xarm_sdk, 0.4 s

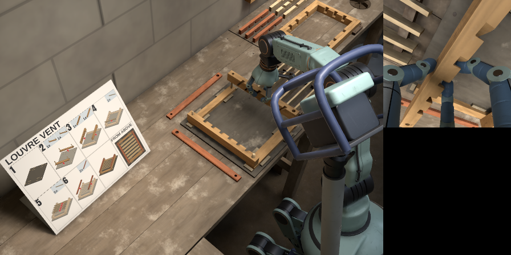R 397 -152 90, 5 -1 -100, 6 100 -1, 28, tips 0 -24 147, 18 11 146, -17 10 146. Base. Camera -83 853 1260, 39 -49 -78, -78 -63 0
arm.set_servo_cartesian([397.0, -152.0, 89.6, -179.4, 2.9, 176.3])
arm.set_gripper_position(165)
arm.move_thumb(0.0, -24.2, 146.8)
arm.move_index(18.2, 10.8, 145.6)
arm.move_middle(-17.2, 10.5, 145.9)
base.move(0.0, 0.0, 0.0)

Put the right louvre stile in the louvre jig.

arm.set_servo_cartesian([396.5, -151.3, 70.1, -179.4, 3.0, 176.3])
arm.set_gripper_position(75)
arm.move_thumb(0.0, -15.4, 143.6)
arm.move_index(16.2, 5.0, 144.3)
arm.move_middle(-16.8, 5.0, 144.8)
